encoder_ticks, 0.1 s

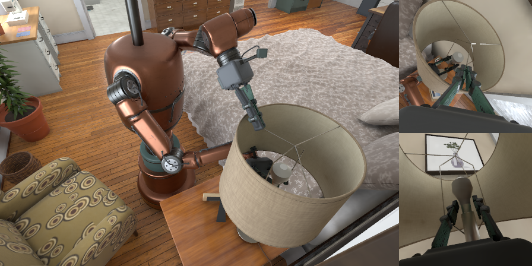R joints 37 18 -17 82 80 80 -105, 713 -417 475, 31 -71 64, -91 -41 0, 42. L joints 121 -9 -23 30 -137 80 49, 608 -383 674, 60 -40 -69, -26 -92 30, 3. Torso joints 430. Camera 581 -831 1079, -21 65 -73, 95 32 1
2468,2257,1855,2978,2960,2957,858,42,3419,1951,1783,2389,484,2964,2611,3,430

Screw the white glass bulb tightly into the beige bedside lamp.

2489,2243,1859,2942,2942,2986,846,17,3423,1949,1783,2386,482,2966,2619,0,430
